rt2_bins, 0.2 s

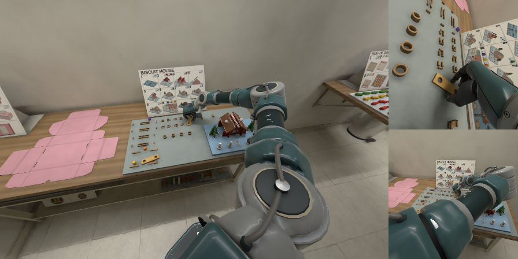R 586 -462 28, 9 -15 -98, 85 52 0, 16, tips 15 24 125, 15 67 126, 7 43 74, -10 40 66, -21 39 60. Base. Head -43 49. Camera 110 -59 631, 48 -45 -75, -68 -73 0

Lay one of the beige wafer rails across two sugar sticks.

0 128 128 128 128 128 128 255 128 131 128 128 125 128 128 128 128 128 128 128 128 128 128 128 128 128 128 128
